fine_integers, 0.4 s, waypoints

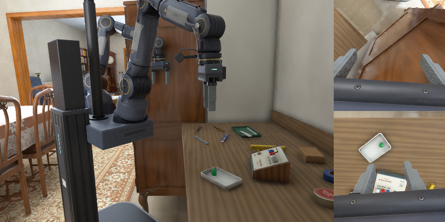R 49 -627 215, 0 0 -100, 64 77 0, 48. L 377 -24 255, 0 0 -100, 0 100 0, 110. Camera -482 -1025 324, 66 73 -18, 74 -67 -4
4925,-62658,21486,-10754,-29514,-32,4814,37664,-2408,25510,-7,-31402,-27,11000

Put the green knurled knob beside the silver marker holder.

3861,-64440,14555,-20386,-23947,42,2734,37664,-2371,25508,-6,-31414,-14,11000
